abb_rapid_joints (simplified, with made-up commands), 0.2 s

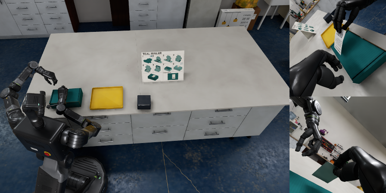R joints 44 -4 -72 102 135 64 -114, 474 198 184, 81 32 -50, 46 19 87, 0, tips 15 41 124, 23 52 125, 7 52 125, -10 43 56, -22 42 51. L joints 79 56 -59 70 109 -89 -63, 522 354 162, 0 0 -100, -22 97 0, 18, tips 15 -30 125, 24 -63 125, 6 -63 125, -10 -40 66, -22 -39 59. Torso joints 275. Base. Camera -432 -817 1466, 62 19 -76, 30 -95 0
T_ROB_R: MoveAbsJ [44.2,-3.7,-71.7,102.4,135.3,63.8,-113.5], v10, fine, tool0;
T_ROB_R: g_MoveTo 0.0;
T_ROB_R: Set_thumb [15.0,41.0,123.9];
T_ROB_R: Set_index [23.0,51.8,124.7];
T_ROB_R: Set_middle [6.8,52.2,124.9];
T_ROB_R: Set_ring [-10.1,43.4,55.5];
T_ROB_R: Set_little [-22.0,41.8,51.1];
T_ROB_L: MoveAbsJ [79.1,55.9,-58.8,69.6,108.9,-89.5,-63.0], v10, fine, tool0;
T_ROB_L: g_MoveTo 17.7;
T_ROB_L: Set_thumb [14.7,-30.2,124.5];
T_ROB_L: Set_index [23.5,-62.7,125.3];
T_ROB_L: Set_middle [6.1,-63.1,125.1];
T_ROB_L: Set_ring [-10.1,-40.2,65.9];
T_ROB_L: Set_little [-21.6,-39.3,59.3];
Set_torso [274.6];
Set_base [0.0,0.0,0.0];

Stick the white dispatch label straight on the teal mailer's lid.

T_ROB_R: MoveAbsJ [45.1,-4.1,-72.4,101.7,136.1,64.1,-112.7], v30, fine, tool0;
T_ROB_R: g_MoveTo 0.1;
T_ROB_R: Set_thumb [15.9,50.8,120.2];
T_ROB_R: Set_index [21.5,44.9,121.8];
T_ROB_R: Set_middle [5.7,47.2,122.6];
T_ROB_R: Set_ring [-10.4,42.8,55.5];
T_ROB_R: Set_little [-21.4,41.4,51.1];
T_ROB_L: MoveAbsJ [79.0,55.9,-58.8,69.7,108.9,-89.4,-63.0], v10, fine, tool0;
T_ROB_L: g_MoveTo 17.3;
T_ROB_L: Set_thumb [14.6,-30.6,123.9];
T_ROB_L: Set_index [23.6,-62.9,125.3];
T_ROB_L: Set_middle [6.1,-63.3,125.1];
T_ROB_L: Set_little [-21.1,-39.5,59.1];
Set_base [0.1,0.0,0.0];
